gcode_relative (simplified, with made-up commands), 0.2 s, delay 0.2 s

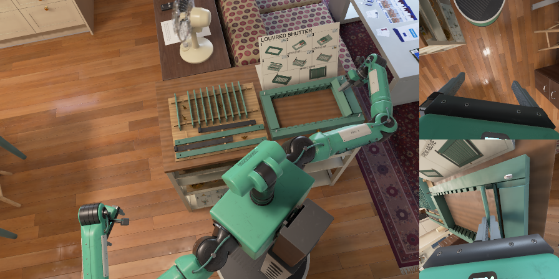R 155 -818 72, 35 46 -82, -50 -64 -58, 6. L 421 424 274, 0 0 -100, -43 90 0, 110. Base. Camera -123 295 1504, 38 -28 -88, -73 -67 -10

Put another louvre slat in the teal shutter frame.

T1 G91 G1 X4.8 Y5.7 Z-9.4 A0.0 B0.0 C0.0 S0.1
